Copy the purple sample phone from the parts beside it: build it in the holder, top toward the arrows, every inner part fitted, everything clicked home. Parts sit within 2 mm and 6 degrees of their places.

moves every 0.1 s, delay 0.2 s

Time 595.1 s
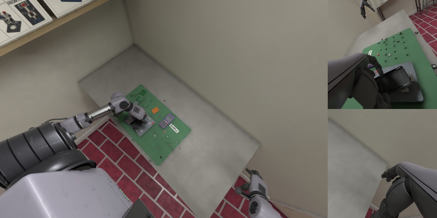C567 R604688230500600500570500571096t515488623i526605624m505606625r484606622l460602603e552635140 L460707316498600496411500545027t515482609i523425610m505455563r488457555l472461551e391633276 E545568

L505514498500508500500
R500500500 L502511499
L500506500
hold
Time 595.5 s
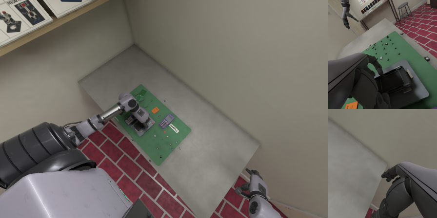C567 R604688230500600500570500571096t515488623i526605624m505606625r484606622l460602603e552635140 L463713315497600496420500561027t515482609i523425610m505455563r488457555l472461551e400639275 E545568

hold
hold
L501500498498500503500
L502501496497500505500
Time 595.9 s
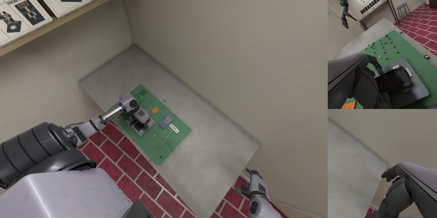C567 R604688230500600500570500571096t515488623i526605624m505606625r484606622l460602603e552635140 L463713315497600496420500560027t515482609i523425610m505455563r488457555l472461551e400640274 E545568

L502502497498500504500
L501502499
L500502501
L500503501
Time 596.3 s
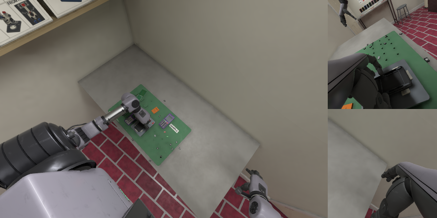C567 R604688230500600500570500571096t515488623i526605624m505606625r484606622l460602603e552635140 L464714313492599493420498560027t515482609i523425610m505455563r488457555l472461551e403641274 E545568

L500504500
L500505499
hold
hold
